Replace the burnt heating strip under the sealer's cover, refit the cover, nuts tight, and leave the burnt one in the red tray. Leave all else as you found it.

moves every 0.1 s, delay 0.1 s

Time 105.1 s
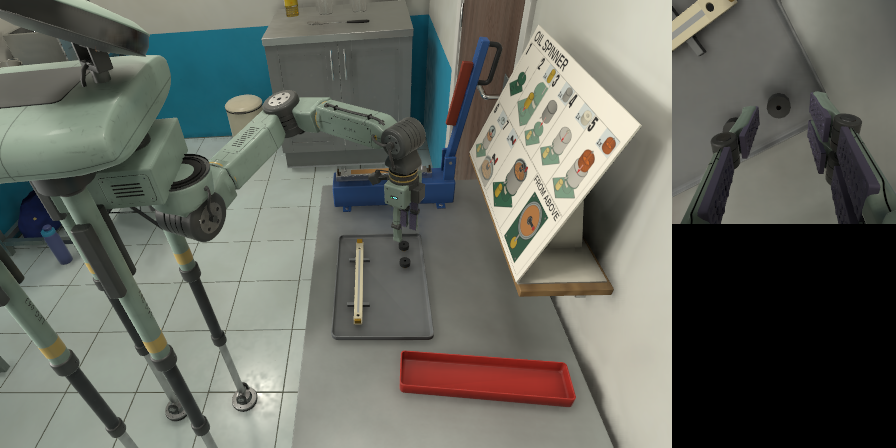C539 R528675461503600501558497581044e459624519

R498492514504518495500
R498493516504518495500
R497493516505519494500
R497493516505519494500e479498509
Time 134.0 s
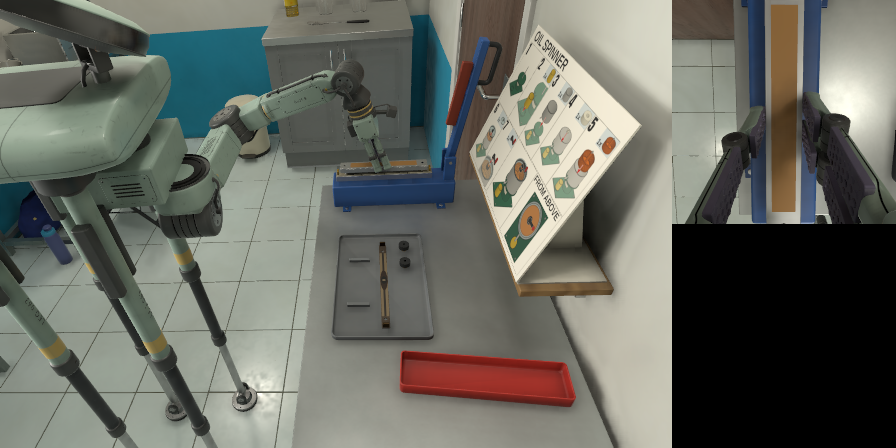C539 R519662516531595499496500400032e419638534

R500503500
R500504500
R500504500
R500504500e498499500
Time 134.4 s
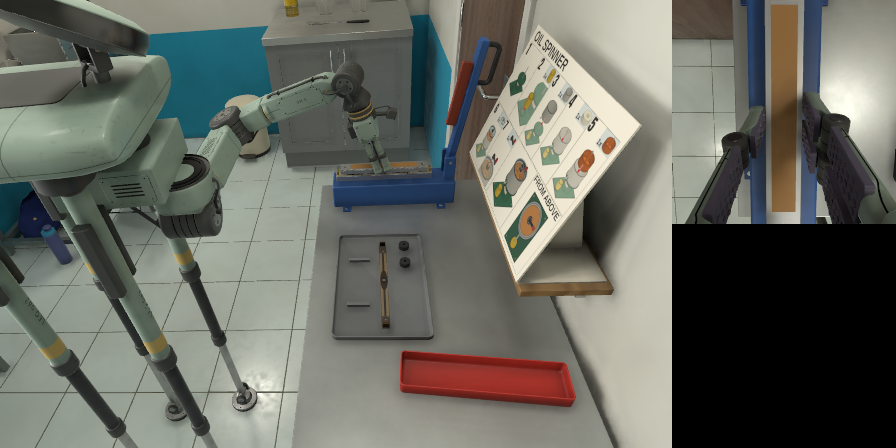C539 R519663516531595499496500400032e419639534

R500504500
R500504500
R500505500
R500504500
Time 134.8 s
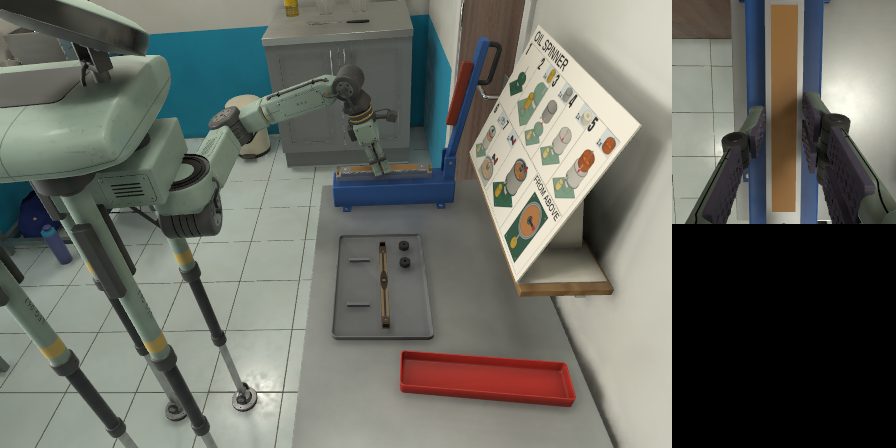C539 R519665516531595499496500400032e418639534

R500504500
R500504500
R500505500
R500504500
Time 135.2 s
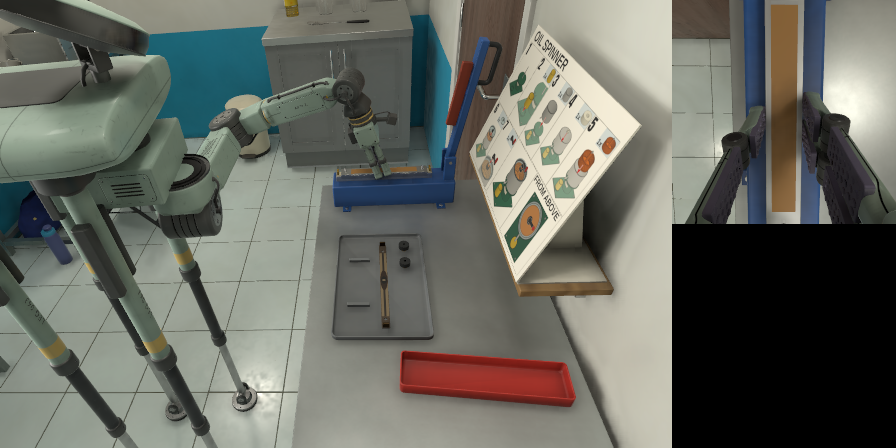C539 R519667516531595499496500400032e418641534

R499503500
hold
hold
R500500500
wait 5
R500500500500500500510
hold
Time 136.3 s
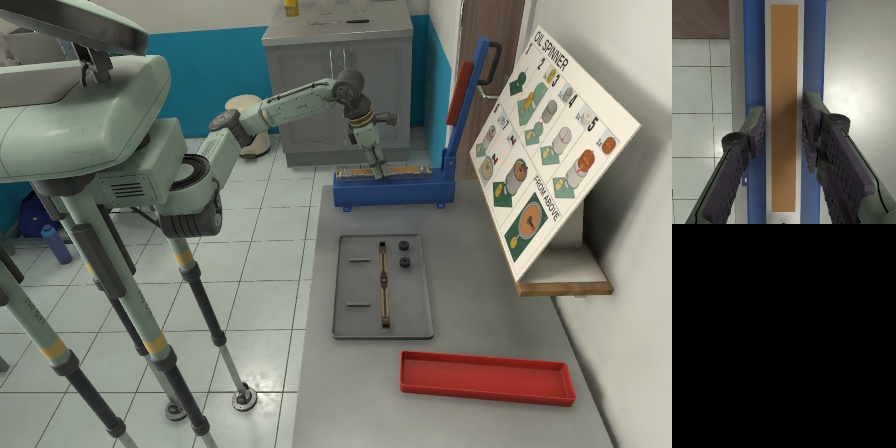C539 R519667516531595499496500400032e418641534

hold
hold
R500496500
R500489500
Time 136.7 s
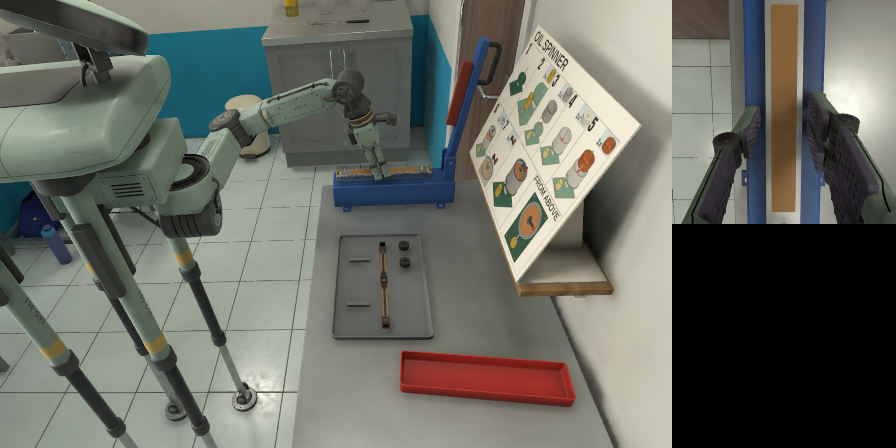C539 R519667516531595499496500400042e418641534

R501482494501499501496
R502477486502496502500
R505482473504493503500e518475497
R508495461506490505500e527475495
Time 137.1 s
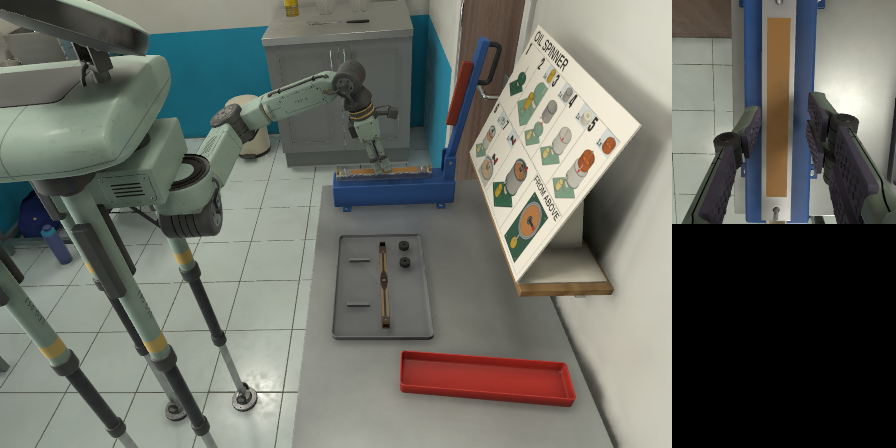C539 R520660513530595501498501400038e421636534

R510505453504488504500e533480493
R510510450500486502500e532489493
R510512450496486500500e530496493
R510513452494486498500e527500493
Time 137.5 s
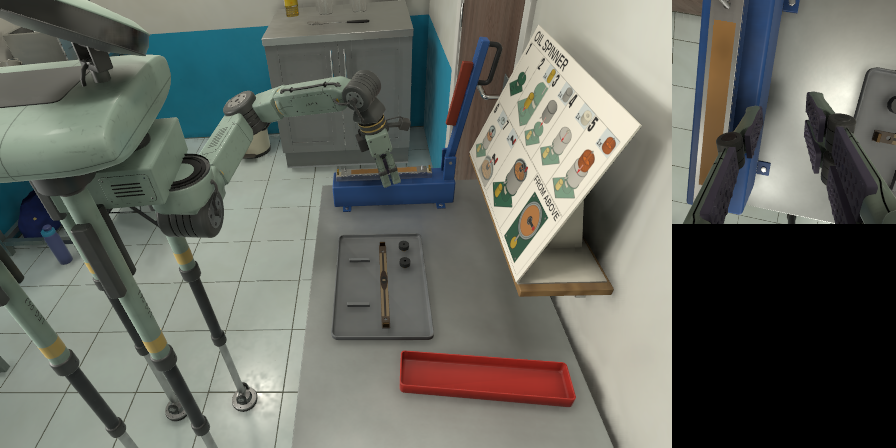C539 R523661494524597510516507401038e433628531

R509514453493486500500e530501491
R508515455493488506500e536502488
R507516459494490511500e540500484
R506517461494491513500e541501481
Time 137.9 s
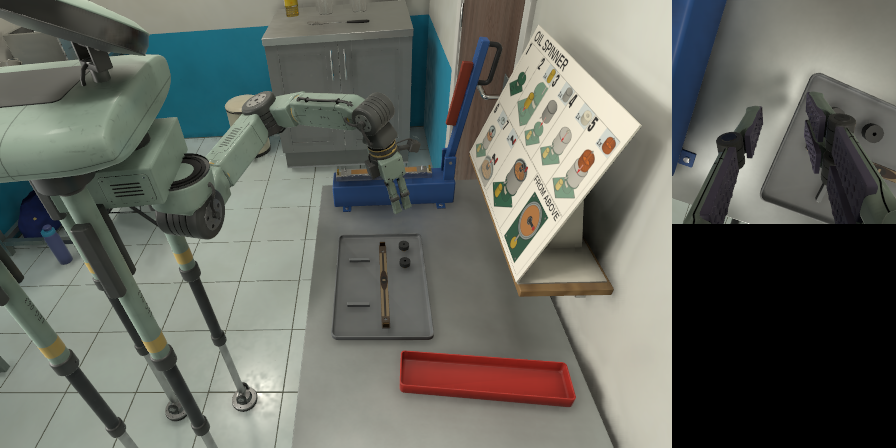C539 R527668472517598505536499407038e451628524

R505518468495492512500e533505484
R504520477496495509500e524509488
R502520487497497505500e511510495
R501518494
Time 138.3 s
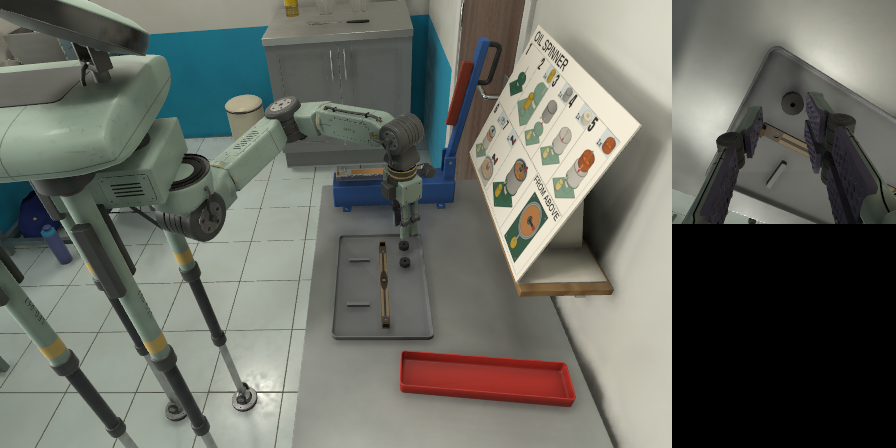C539 R528675460502600501545500411038e461630519

R500513498
R500506500
hold
hold
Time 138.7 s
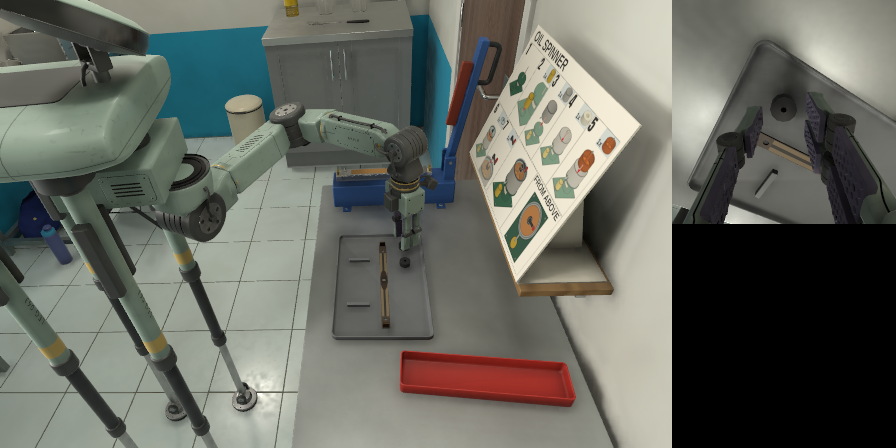C539 R528680459500600500546500411038e462633519

hold
R500505500
R500511500
R500513500
R500511500
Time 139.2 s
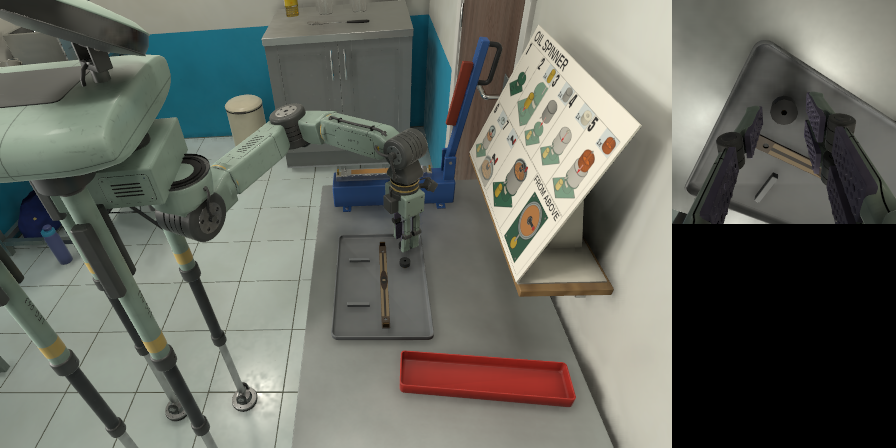C539 R528683459500600500546500411038e462634519

R500507500
hold
hold
R500499500500500501482
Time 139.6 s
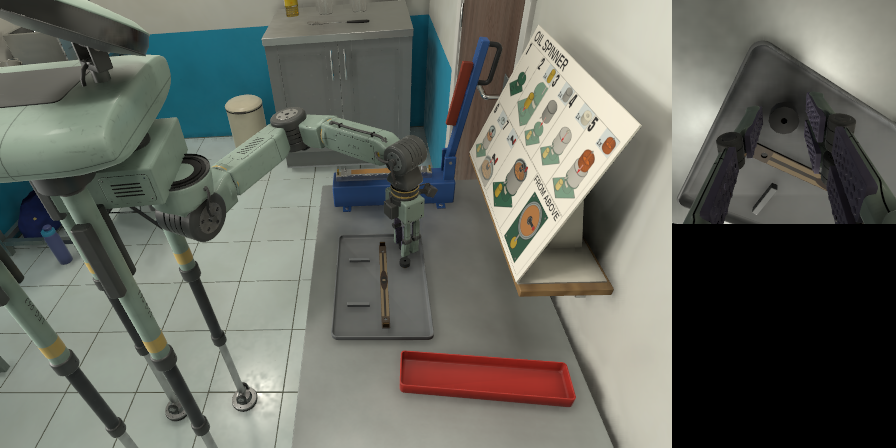C539 R528686459500600500546500411038e462636519

hold
R500500500
hold
hold
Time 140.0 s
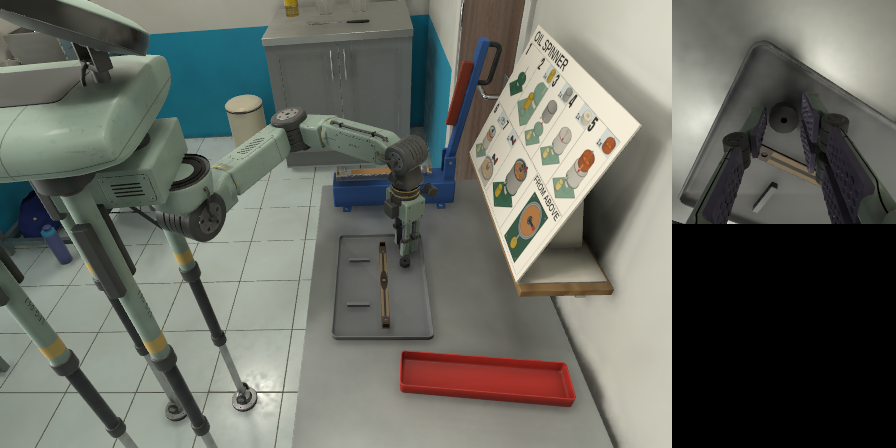C539 R528686459500600500546500411027e462636519

hold
hold
R500500500500500500495
hold
hold
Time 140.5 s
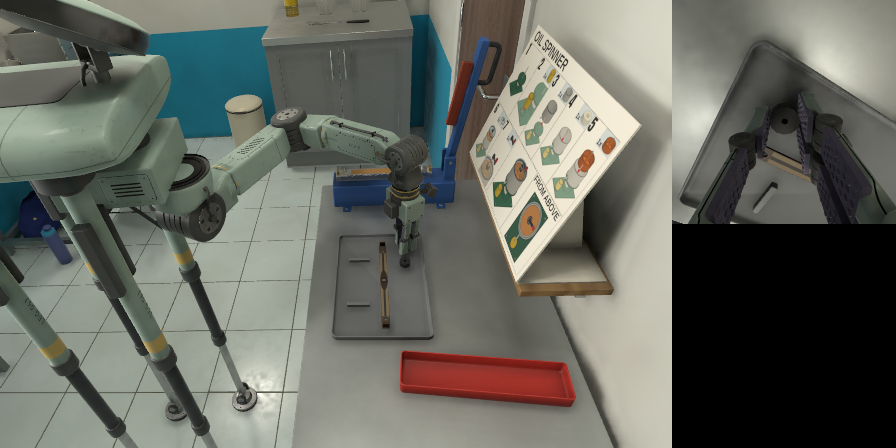C539 R528686459500600500546500411024e462636519

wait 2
R500492500
R499484501
R497479504500499498500e493487503
R495479508501497497500
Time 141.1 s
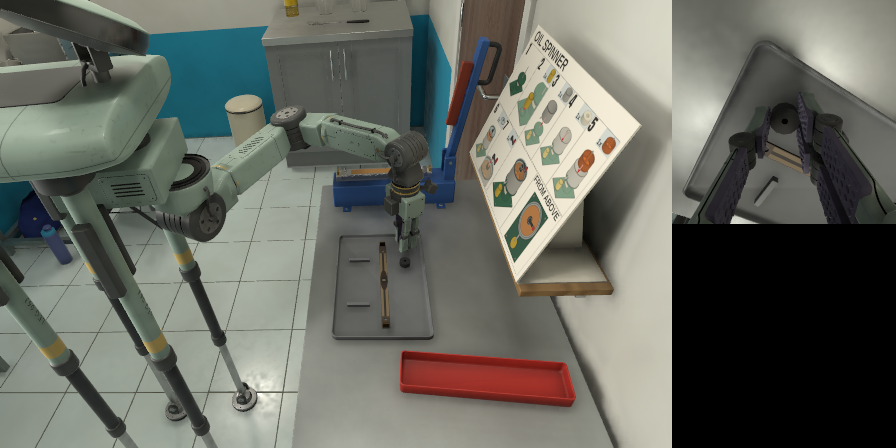C539 R528682459500600500546500411023e462634519

R493480513501493494500
R491482517501489491500
R488483521502487488500
R486484524502486488500e463494515
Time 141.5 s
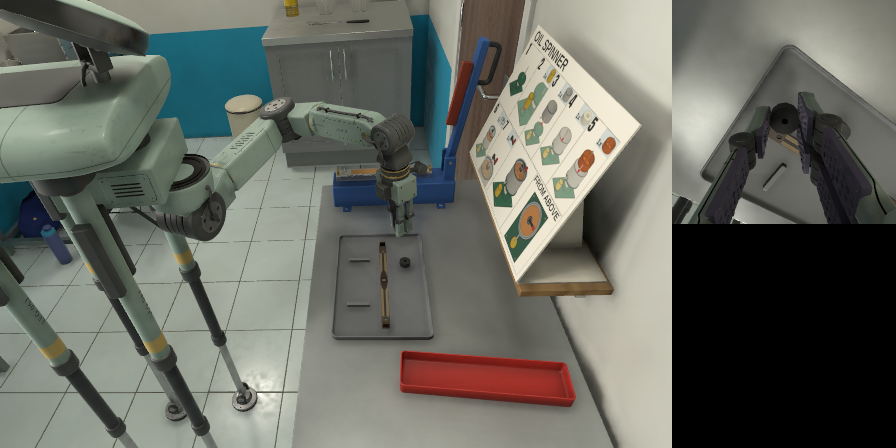C539 R525674464509600501555496417023e454630523

R485484526502485488500e460493514
R485485526501486489500e461497512
R485486526500485492500e467497508
R486487524499483496500
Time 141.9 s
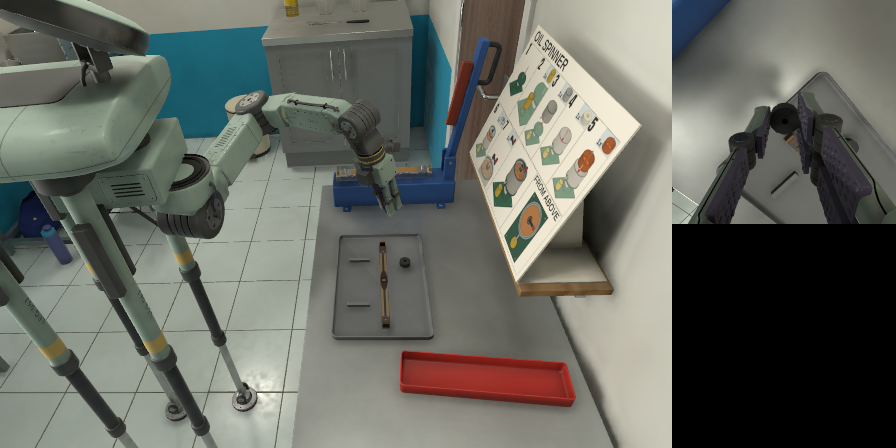C539 R519667475526596507570486430023e437628530

R486488525498481498500
R485488525497481499500
R484489525497481499500
R485489525497481499500e478494501
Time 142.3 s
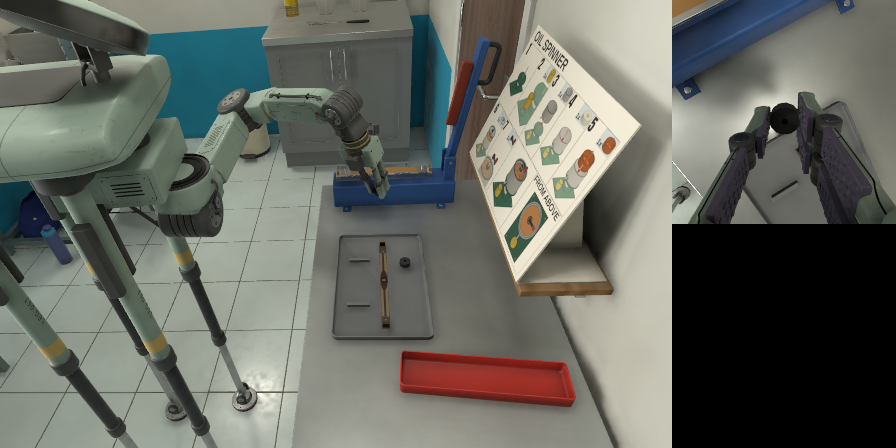C539 R513661486528595512585481451023e427627532

R485490525497481499500e477494501
R485490524497482499500e479495500
R484491524496483502500e480491499
R483492526494484505500e480479495
